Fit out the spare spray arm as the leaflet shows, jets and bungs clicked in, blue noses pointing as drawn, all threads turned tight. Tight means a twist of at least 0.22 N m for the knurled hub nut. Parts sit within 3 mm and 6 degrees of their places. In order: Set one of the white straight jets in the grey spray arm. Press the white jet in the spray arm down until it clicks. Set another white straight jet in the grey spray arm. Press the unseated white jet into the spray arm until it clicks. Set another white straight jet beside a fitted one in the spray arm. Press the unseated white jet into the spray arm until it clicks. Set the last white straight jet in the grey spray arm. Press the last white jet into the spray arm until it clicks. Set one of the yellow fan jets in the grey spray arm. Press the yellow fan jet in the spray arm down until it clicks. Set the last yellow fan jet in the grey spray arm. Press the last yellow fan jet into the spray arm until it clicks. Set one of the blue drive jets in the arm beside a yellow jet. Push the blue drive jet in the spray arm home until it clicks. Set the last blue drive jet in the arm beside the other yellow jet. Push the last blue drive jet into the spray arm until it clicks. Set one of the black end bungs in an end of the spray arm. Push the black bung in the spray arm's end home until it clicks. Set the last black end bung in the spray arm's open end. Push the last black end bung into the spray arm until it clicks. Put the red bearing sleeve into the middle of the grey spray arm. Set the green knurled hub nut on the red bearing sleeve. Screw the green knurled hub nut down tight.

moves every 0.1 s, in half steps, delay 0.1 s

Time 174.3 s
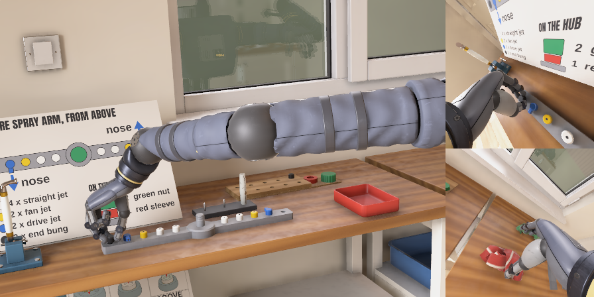C514 R664566628500600500482500598096t515488623i521606624m504606625r487607622l472604602e740551585 L433620556500600501599500487009t515467624i524444625m506442625r490459562l479460556e509555493

L497510500t501483494i498508497m500507497r500500497l500500498
Lt502481493i498509496m500508496l500500498
Lt502479492i498510496m500508496r500499497l500499498
Ll500499498
Lr499499498
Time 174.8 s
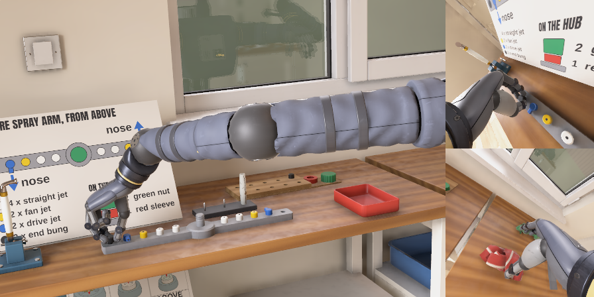C514 R664566628500600500482500598096t515488623i521606624m504606625r487607622l472604602e740551585 L433621556500600501599500488007t515466624i524445624m506443624r490459558l479459553e509555493

L497510500499500499500l500499499
L496512501494500494500
L494516503490500490500r500499499
L494518503486500488500
